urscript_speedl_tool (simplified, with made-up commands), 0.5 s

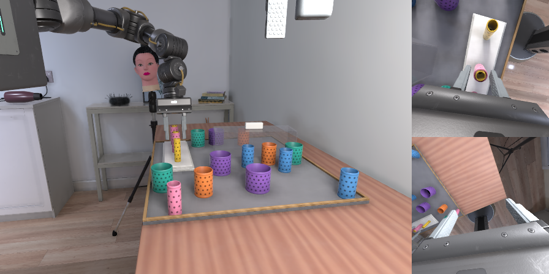R 71 -40 235, 0 100 0, -6 0 -100, 110. L -100 217 793, 4 97 -26, -99 0 -16, 43. Camera 1094, 0 27 96, 100 1 0

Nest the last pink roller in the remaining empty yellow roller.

right: speedl(in_tool([0.000, 0.000, 0.000, 0.00, 0.00, 0.00]), a=5)
right: rq_move(0)
left: speedl(in_tool([0.021, 0.000, -0.039, 0.00, 0.00, 0.00]), a=5)
left: rq_move(156)
